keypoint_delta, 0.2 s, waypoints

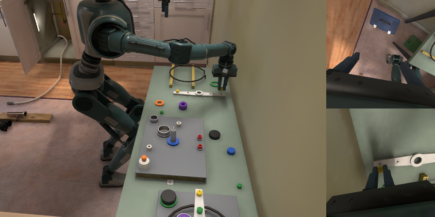R 295 689 1120, 0 100 0, -100 0 -2, 15. L 11 491 1727, 0 100 0, 16 0 -99, 110. Base. Camera 741, 0 59 81, 100 0 0

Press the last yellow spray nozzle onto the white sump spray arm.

R500503499485500501515500501 L500500500 B500500500
